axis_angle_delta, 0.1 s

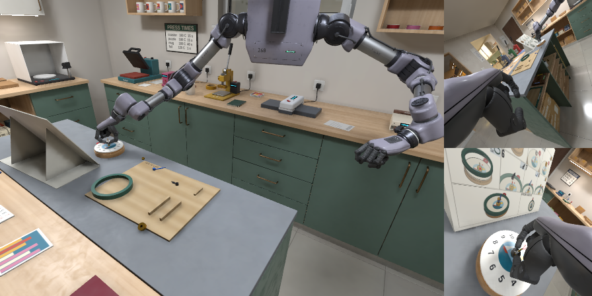R 408 -703 927, 5 -1 -100, 34 -94 2, 8, tips 15 29 109, 22 58 110, 5 45 63, -12 43 55, -28 40 51. L 380 381 1023, 14 -31 -94, -40 85 -34, 10, tips 15 -29 108, 22 -64 109, 5 -44 74, -11 -40 66, -27 -38 59. Base. Camera 1225 148 1453, -84 -29 -46, -33 94 2

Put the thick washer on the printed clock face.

right position: 0.0 0.0 -0.4; rotation: -0.76 -0.17 0.63 0.1; gripper: 0.0; thumb: 0.2 0.8 -0.4; index: 0.0 -0.7 -0.4; middle: 0.0 -0.1 0.1; ring: 0.0 0.0 0.1; little: 0.0 0.0 0.0
left position: 0.0 0.0 0.0; gripper: 1.0; thumb: 0.0 0.0 0.0; index: 0.0 0.1 0.0; middle: 0.0 0.0 0.0; ring: 0.0 0.1 0.0; little: 0.0 0.0 0.0
base: 0.0 0.0 0.0
